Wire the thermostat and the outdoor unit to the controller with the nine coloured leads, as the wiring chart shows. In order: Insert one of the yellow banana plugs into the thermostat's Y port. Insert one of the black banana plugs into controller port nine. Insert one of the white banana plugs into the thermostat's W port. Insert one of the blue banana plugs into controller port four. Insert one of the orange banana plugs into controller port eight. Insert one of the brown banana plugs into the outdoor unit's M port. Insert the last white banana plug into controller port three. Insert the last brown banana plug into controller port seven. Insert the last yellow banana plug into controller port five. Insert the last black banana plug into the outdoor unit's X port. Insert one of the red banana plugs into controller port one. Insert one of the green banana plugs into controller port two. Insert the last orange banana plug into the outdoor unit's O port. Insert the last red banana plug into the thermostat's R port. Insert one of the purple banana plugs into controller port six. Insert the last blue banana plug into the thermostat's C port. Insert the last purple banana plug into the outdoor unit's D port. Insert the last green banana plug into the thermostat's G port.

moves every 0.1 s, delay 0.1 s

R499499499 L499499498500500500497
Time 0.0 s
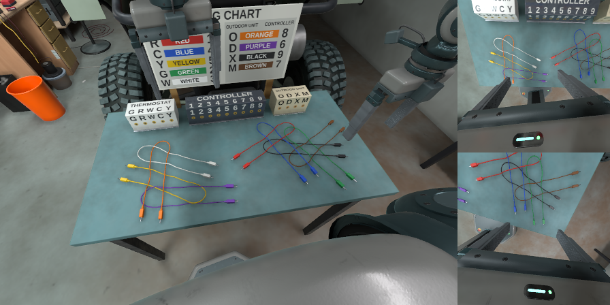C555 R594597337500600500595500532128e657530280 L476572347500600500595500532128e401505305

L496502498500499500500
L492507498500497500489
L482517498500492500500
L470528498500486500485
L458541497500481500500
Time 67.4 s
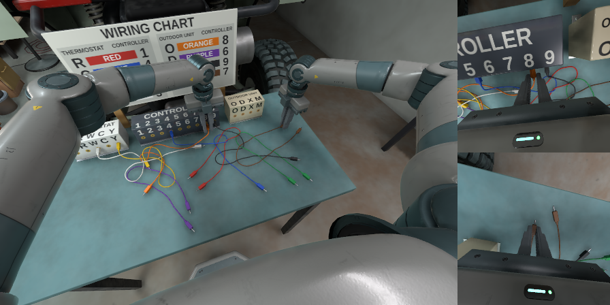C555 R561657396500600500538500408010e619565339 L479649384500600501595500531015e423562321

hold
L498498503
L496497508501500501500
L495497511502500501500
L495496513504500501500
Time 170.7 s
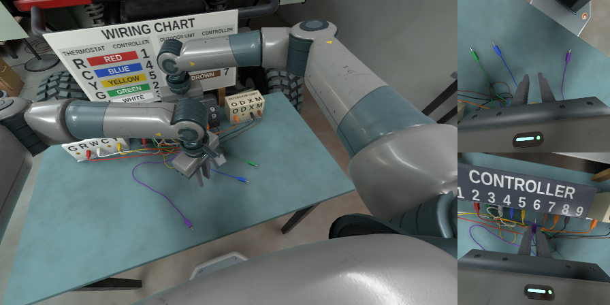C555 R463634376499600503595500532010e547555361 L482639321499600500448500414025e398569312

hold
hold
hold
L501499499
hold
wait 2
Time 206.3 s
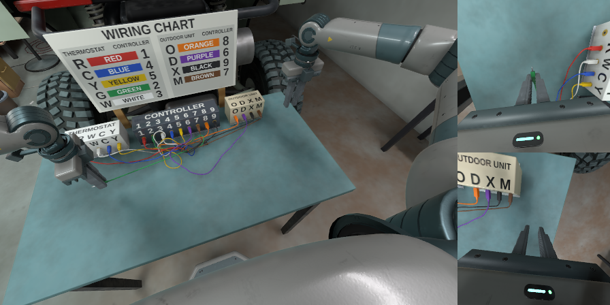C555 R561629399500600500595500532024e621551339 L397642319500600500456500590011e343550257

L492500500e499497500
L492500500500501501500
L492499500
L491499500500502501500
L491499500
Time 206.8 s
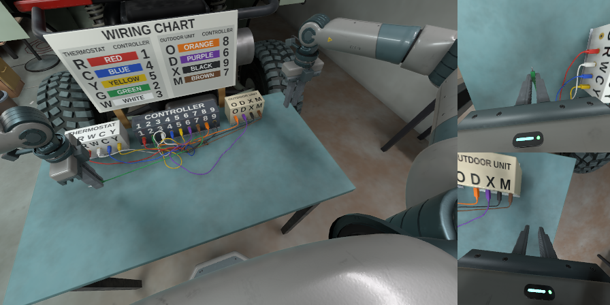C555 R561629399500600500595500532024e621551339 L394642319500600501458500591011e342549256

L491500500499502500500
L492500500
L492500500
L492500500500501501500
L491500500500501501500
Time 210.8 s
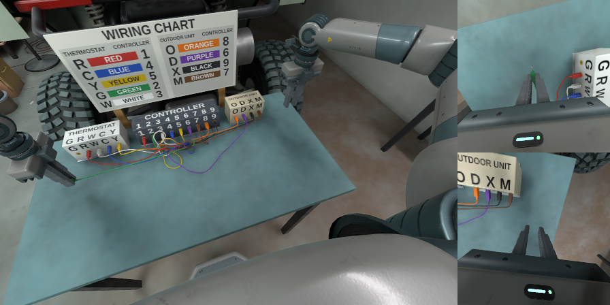C555 R561629399500600500595500532024e621551339 L370643322501600500474500596011e339550246

L491500500500501501500
L491500500500501501500
L491499500
L491499500500502501500
L491500500e500498503
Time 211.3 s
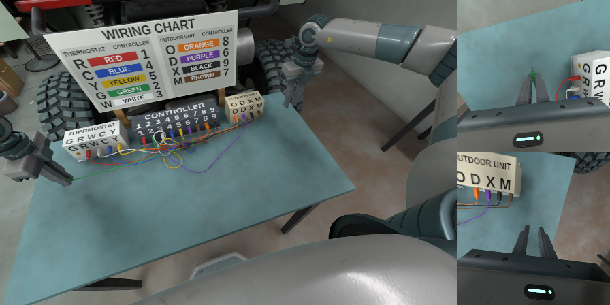C555 R561629399500600500595500532024e621551339 L367643322501600500475500597011e338550245

L491500500e500498503
L490500500500501501500e501498503
L490499500500501501500
L490499500
L490500500499501501500
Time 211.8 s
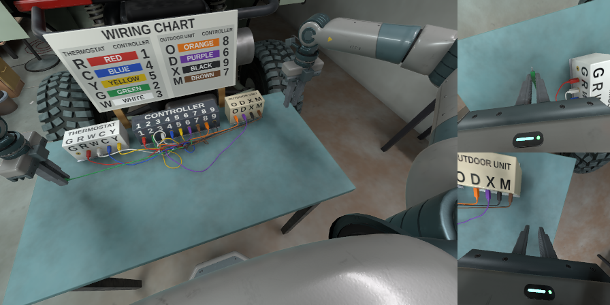C555 R561628399500600500595500532024e621551339 L364643322501600501477499597011e338549244

L491500500499501501500
hold
hold
L497499499500500501500
hold
hold
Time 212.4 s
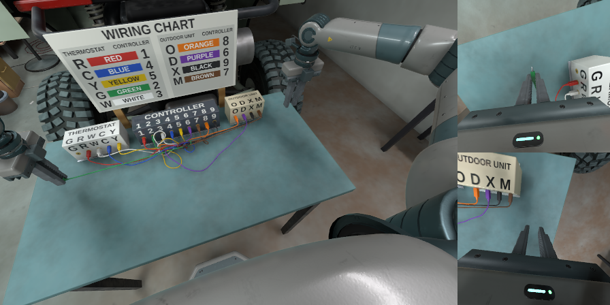C555 R561629399500600500595500532024e621551339 L362643322501600500479500598011e338550244

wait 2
L497500499
L496500500
L494500501
L493499501
L492499502
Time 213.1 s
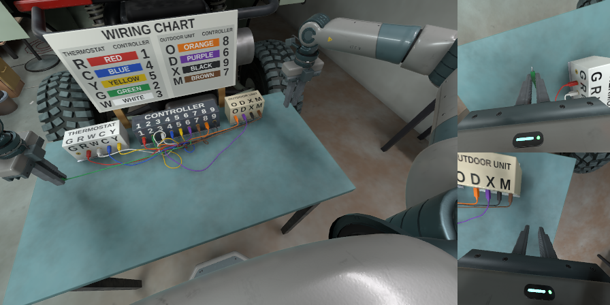C555 R561629399500600500595500532024e621551339 L361643323501600500479500598011e338550244

L492499501
L492499501
L493499501
L494500501
hold
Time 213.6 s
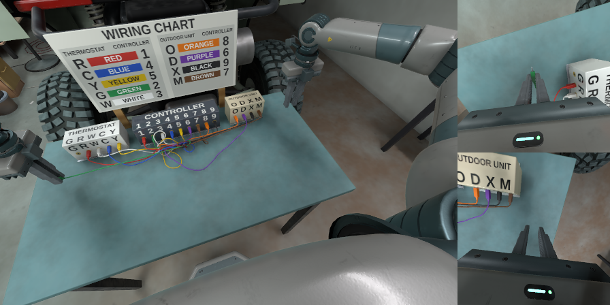C555 R561629399500600500595500532024e621551339 L359643323501600500479500598011e338550244

hold
hold
hold
L500500503500510501500
L502500507500522501500
L506501513500541501500
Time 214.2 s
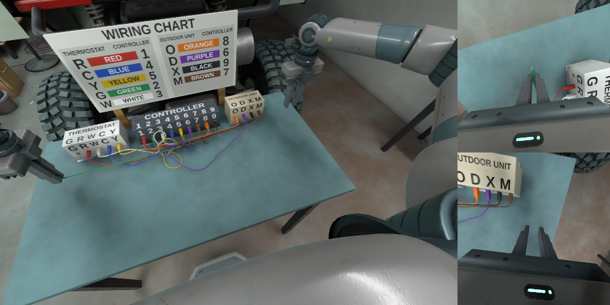C555 R561629399500600500595500532024e621551339 L359643324500600501482500598011e338550245

L509502519500555502500e507499526
L510503525500566502500
L510505529501570502500
L506508533501568502500
L502511535501564501500
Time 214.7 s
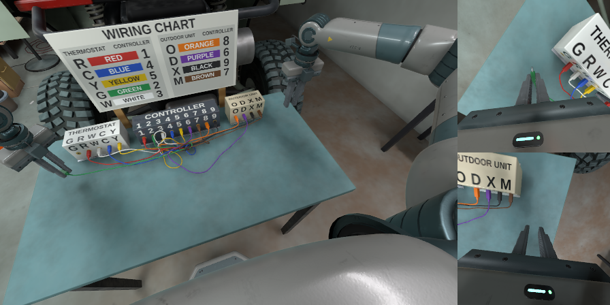C555 R561628399500600500595500532024e621551339 L362644332499600501553500585011e342550254

L498512534501554501500
L496511530501544501500
L496508522502530501500
L497505513501519501500e507502514
L499502506501510501500
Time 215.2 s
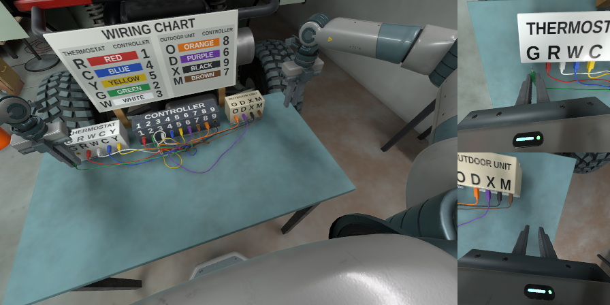C555 R561628399500600500595500532024e621551339 L361649344499600502593500538011e345554263

hold
hold
L500499500500501500500
hold
hold
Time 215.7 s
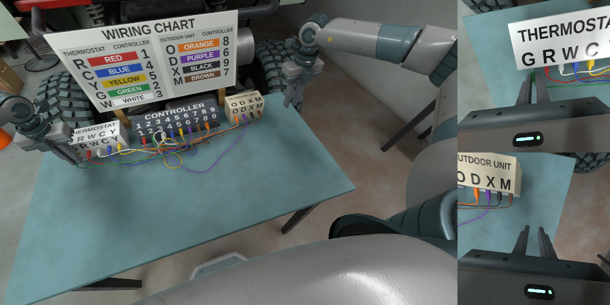C555 R561629399500600500595500532024e621551339 L361650345499600503595500532011e346553264

hold
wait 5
L500499501
L499499503
L498499507
L496499510
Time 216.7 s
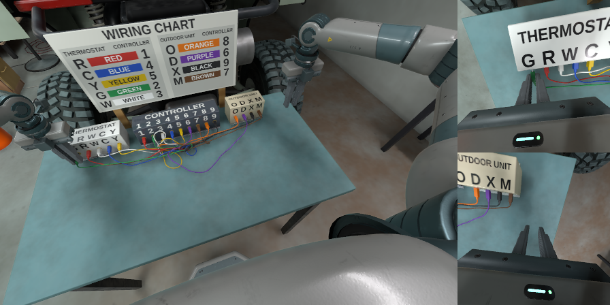C555 R561629399500600500595500532024e621551339 L361649346499600503595500532011e346553265

L495499514502500500500
L493498519504500501500
L493496522506501502500
L493494521506501502500
L494494518506501502500
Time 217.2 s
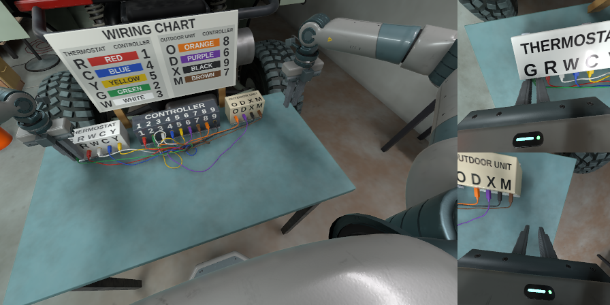C555 R561628399500600500595500532024e621551340 L359650350499600503595500531011e348555269

hold
L496495513505500502500
L498496508504500501500
L499497504503500501500
L500497502502500500500
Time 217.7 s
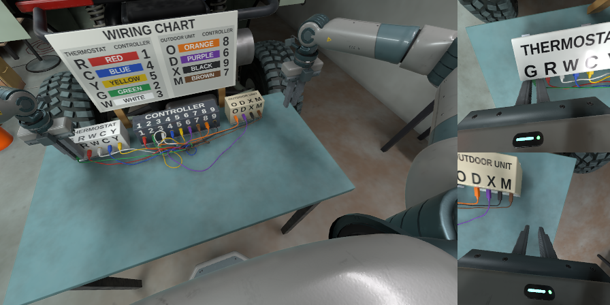C555 R561629400500600500595500532024e621551341 L359650351499600503595500531011e348555269

L500497502
hold
hold
hold
L501497501501500500500
L501497500500500500511
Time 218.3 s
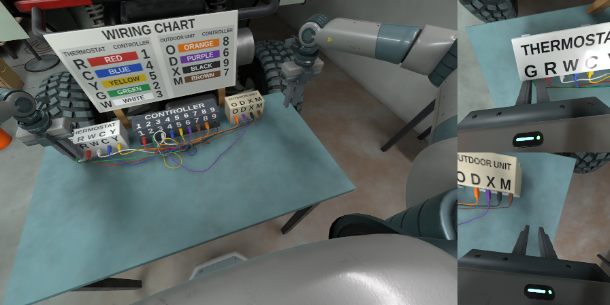C555 R561628399500600500595500532024e621551340 L359650350499600503595500532011e348555268

hold
L501499498
hold
L500498498
L501493497
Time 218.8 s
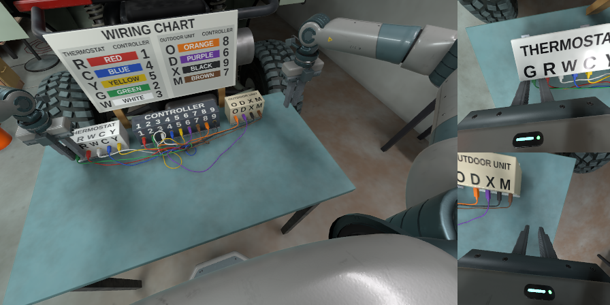C555 R561629399500600500595500532024e621551339 L359649350499600503595500532022e348554268

L501486495
L503471492499500500500
L504456488
L505440482498500499500e493471486
L507433474498500499503e491467480
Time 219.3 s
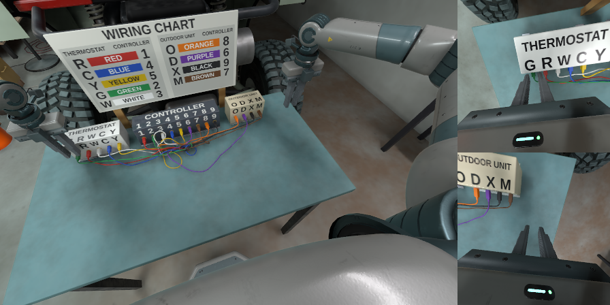C555 R561629399500600500595500532024e621551339 L360638347499600502595500532022e346549264

L510441459e487472469
L512456444498500499500e483479455
L514474436
L513486437
L511496448
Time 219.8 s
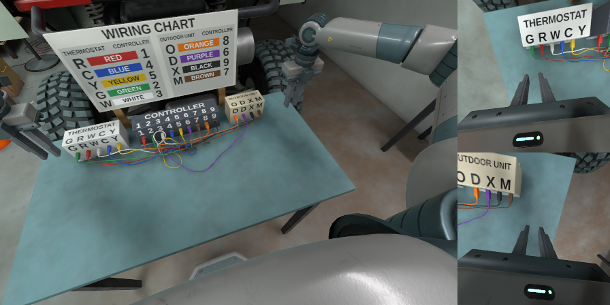C555 R561628399500600500595500532024e621551339 L364622329500600501595500532025e340540248

L508501463
L505505478
L502505489
L501504495
hold
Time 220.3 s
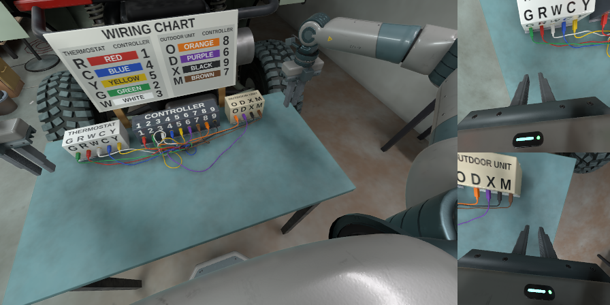C555 R561628399500600500595500532024e621551340 L366623320500600500595500532025e338541240

hold
hold
hold
hold
hold
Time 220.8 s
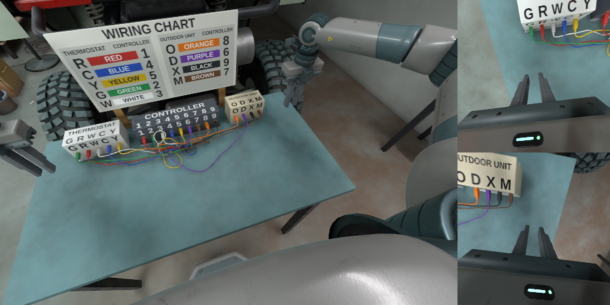C555 R561628399500600500595500532024e621551339 L366623320500600500595500532025e338542240

hold
hold
hold
hold
hold
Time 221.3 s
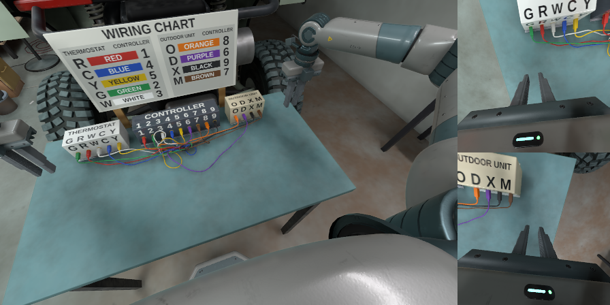C555 R561628399500600500595500532024e621551339 L366623320500600500595500532025e338542240

done
